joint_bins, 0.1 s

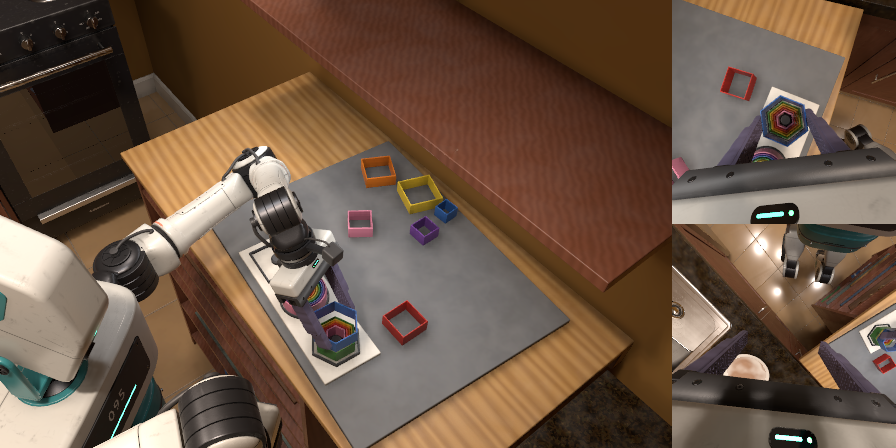R joints 159 9 -139 59 -21 109 -149, 418 -139 1173, 0 0 -100, 0 100 0, 128. L joints 98 59 -58 119 -83 106 44, 426 244 986, 36 -10 -93, -28 -96 0, 76. Torso joints 211. Base. Camera 553 -322 1911, -14 64 -75, 98 21 0

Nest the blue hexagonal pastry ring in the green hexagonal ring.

128 128 128 128 128 128 128 255 126 130 128 130 127 126 128 146 128 128 128 128
